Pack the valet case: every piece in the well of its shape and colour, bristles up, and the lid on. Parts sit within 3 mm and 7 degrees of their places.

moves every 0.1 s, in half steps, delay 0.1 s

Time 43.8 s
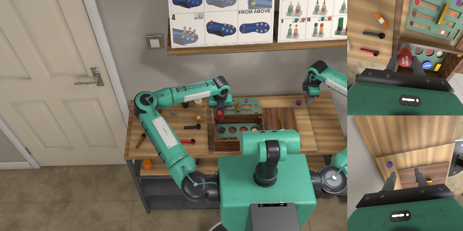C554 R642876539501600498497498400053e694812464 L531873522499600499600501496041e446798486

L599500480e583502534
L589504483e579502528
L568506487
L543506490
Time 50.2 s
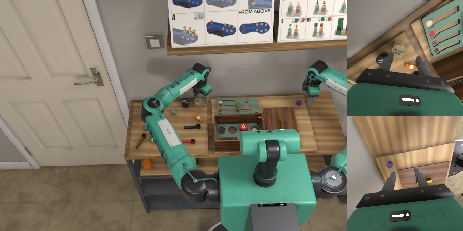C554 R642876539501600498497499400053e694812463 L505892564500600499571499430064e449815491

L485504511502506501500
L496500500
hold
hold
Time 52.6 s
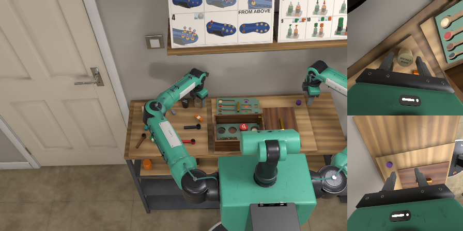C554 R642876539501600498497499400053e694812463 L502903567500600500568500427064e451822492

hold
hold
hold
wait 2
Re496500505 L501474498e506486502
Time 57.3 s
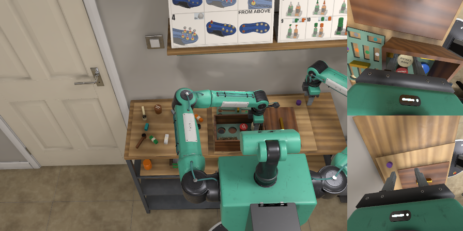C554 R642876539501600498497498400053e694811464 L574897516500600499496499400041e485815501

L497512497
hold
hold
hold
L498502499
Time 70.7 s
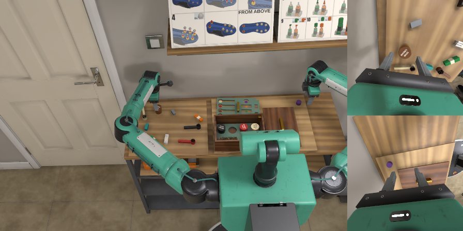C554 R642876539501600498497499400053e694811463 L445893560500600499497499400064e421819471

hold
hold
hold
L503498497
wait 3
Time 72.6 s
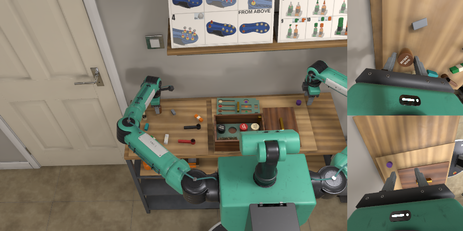C554 R642876539501600498497499400053e694811463 L445903560500600499497499400041e422824472

hold
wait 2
L502476496e505486504
L504454495
L517450490
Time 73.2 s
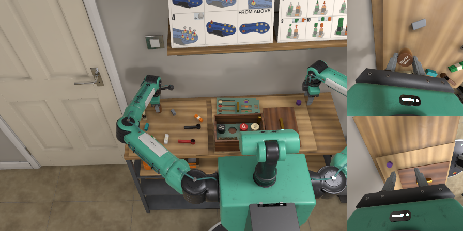C554 R642876539501600498497498400053e694811463 L446898560500600499497499400041e422820472

L534460481
L554466475
L575470466
L588470460e507480505
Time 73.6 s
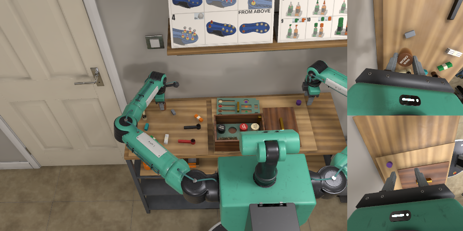C554 R642876539501600498496498400053e694811463 L455891556500600499497499400041e421818471

L593470458e511476509
L593470458
L593470458
L593470458498502499500
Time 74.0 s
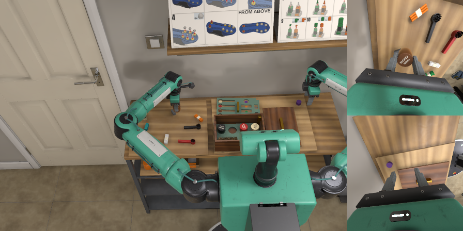C554 R642876539501600498497498400053e694811463 L475885547500600500497500400041e422813471

L593470458e526482521
L593470458e532480526
L593472458e534484527
L593470458e540482529
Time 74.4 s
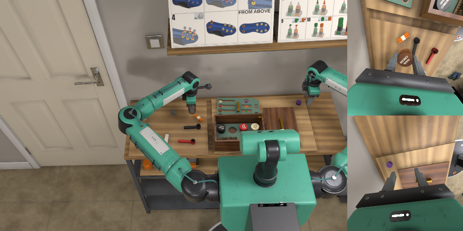C554 R642876539501600498497498400053e694811463 L499878537500600499496499400041e429808477

L591472458e544484531
L594478456e547486532
L596486457e553488535
L596492457e557488534
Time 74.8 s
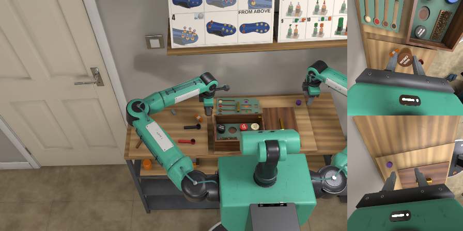C554 R642876539501600498497499400053e694811463 L517874529500600499496499400041e436805481

L593498458e560492533
L588502460e562500534
L580504464e557502530
L560504471e547500522
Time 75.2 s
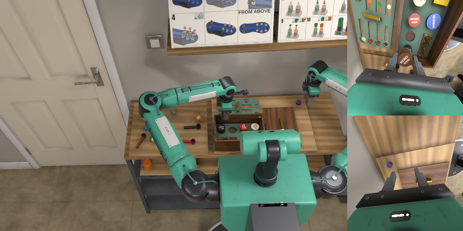C554 R642876539501600498497499400053e694811463 L537874521500600499496499400041e449803489

L538506481e531500513
L517502490e518502508
hold
hold
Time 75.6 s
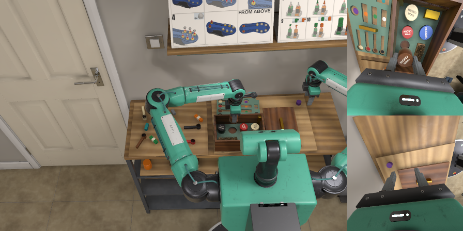C554 R642876539501600498497498400053e694811463 L545875517500600499496499400041e456803492

hold
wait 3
L496500498
hold
hold
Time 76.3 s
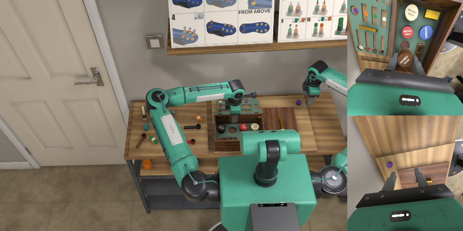C554 R642876539501600498497498400053e694811463 L545875518500600499496499400041e456803492

hold
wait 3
L497524497
L497552497
L498566499
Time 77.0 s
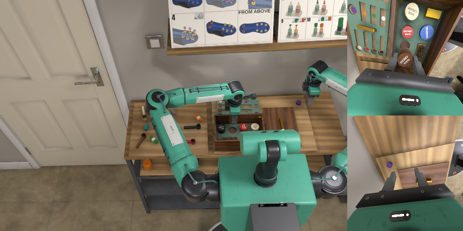C554 R642876539501600499497499400053e694811463 L545879517500600499496499400041e456804492

L498564499
L499556497e506530507
L497546497e508520506
L497532497
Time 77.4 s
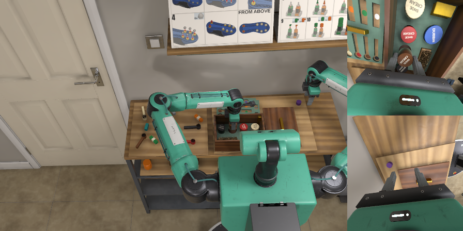C554 R642876539501600498497498400053e694811463 L545893517500600499496499400041e457812494

L499522497
L498516499
L498512499
L499506497
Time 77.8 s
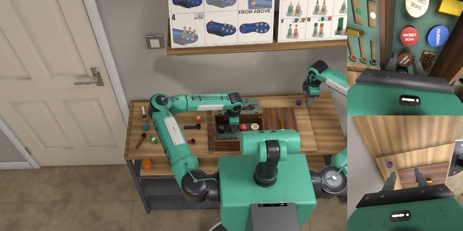C554 R642876539501600498497499400053e694811463 L545898517500600499496499400041e458815495

hold
hold
hold
L496502498
L496508498500500500510
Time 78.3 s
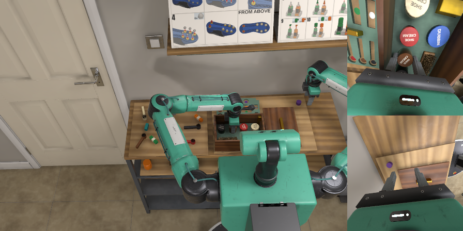C554 R642876539501600498497498400053e694811463 L545899517500600499496499400041e458815495

L499506497500500500506
hold
hold
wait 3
L498484499
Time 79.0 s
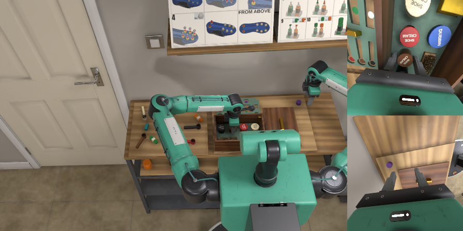C554 R642876539501600498497498400053e694811463 L545900517500600499496499400047e458816495

L498468499
L499454497
L497444497
L499436497e496466494
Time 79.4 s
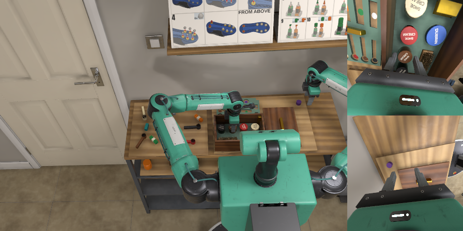C554 R642876539501600498497498400053e694811463 L545894517500600499496499400047e457813494

L500432500500498500500e500462494
L501444507500490500500
L503464519500478500487
L509482532500462500500
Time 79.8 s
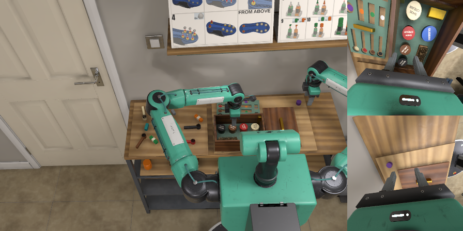C554 R642876539501600498497498400053e694811463 L545881518500600499499499400047e457806493

L514494540500450500500
L514500545500444500500
L514500549500442500500e534500512
L514500551503440499500e537496511
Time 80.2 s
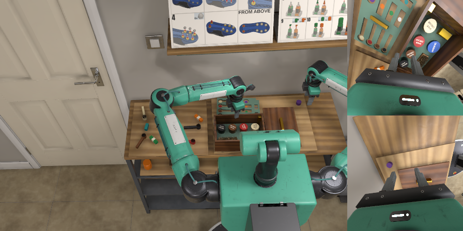C554 R642876539501600498497498400053e694811463 L548879527500600499535499406034e461806495

L514500549503440499500
L513506547500442500500
L513516547500444500500
L513532547502444501500
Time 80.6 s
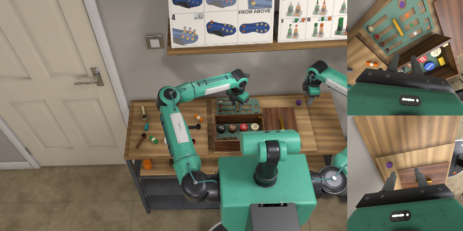C554 R642876539501600499497499400053e694811463 L551880539500600499573499432034e469806497

L513546547502442501500e545524512
L513546547503446499500
L513542542503450499500
L509532530500462500500
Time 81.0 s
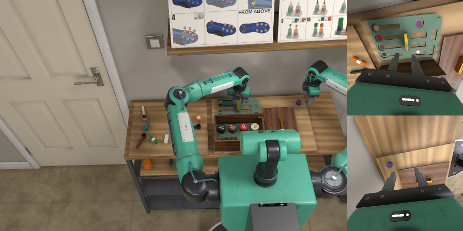C554 R642876539501600499497499400053e694811463 L555889549500600499595500469034e478811500

L505520519500476500500
L501508509503488499500
hold
hold
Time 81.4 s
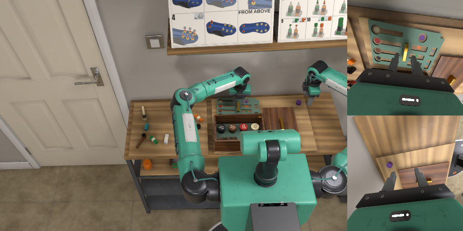C554 R642876539501600498497498400053e694811463 L557895555500600499599500490034e483815501

L499498497500500500500
L499498497
hold
hold
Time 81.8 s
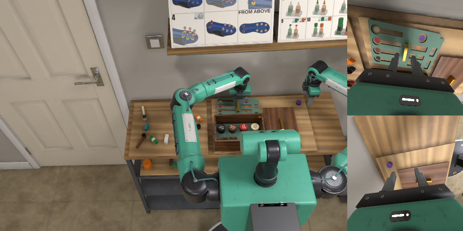C554 R642876539501600498497498400053e694811463 L557895554500600499599500490034e483815501

hold
L499508497
L499522497
L496536498
L496540498e512522503
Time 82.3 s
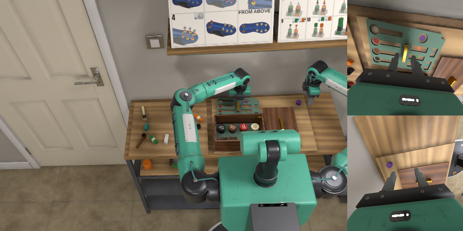C554 R642876539501600498497499400053e694811463 L557897554500600499599500490034e483817501

L499534497
L499520497
L498508499
hold
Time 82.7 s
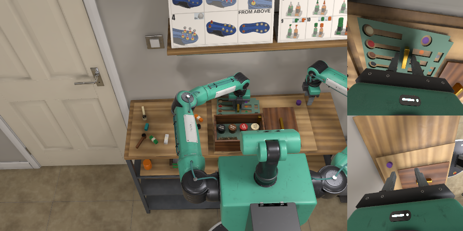C554 R642876539501600498497499400053e694811463 L557905554500600499599500490034e484820501

hold
L497498497500500500466
hold
hold
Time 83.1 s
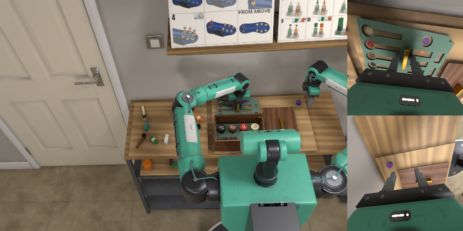C554 R642876539501600498497498400053e694811463 L557905554500600499599500490021e485820501

hold
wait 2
L499474497
L499448497
L498422490
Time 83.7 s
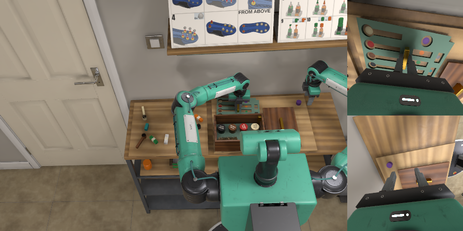C554 R642876539501600498497498400053e694811463 L557903554500600499599500490011e484820501

L498406480e485452494
L495406476e486446492
L494416472500498500500e486454492
L495440465e482464491
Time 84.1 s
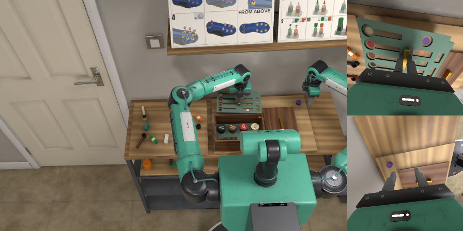C554 R642876539501600498497498400053e694811463 L556885551500600500599500490011e480809500

L493462454498498499500
L491482433498498499500
L488494413500496500500
L487496400500496500500e462480487
